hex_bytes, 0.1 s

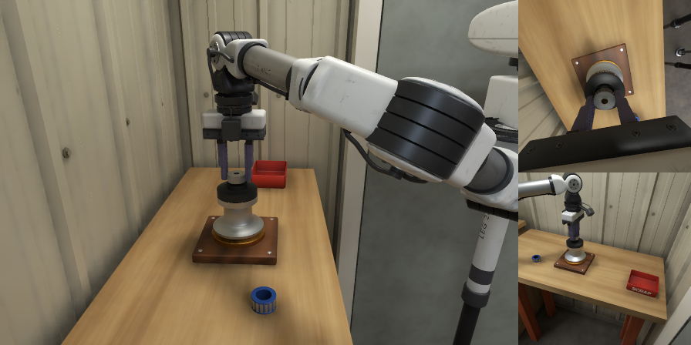R -47 245 644, 0 100 0, 99 0 -11, 35. Camera 1249, 0 35 94, 100 1 0

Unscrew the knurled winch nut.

7FE8007FB80080253AC4A
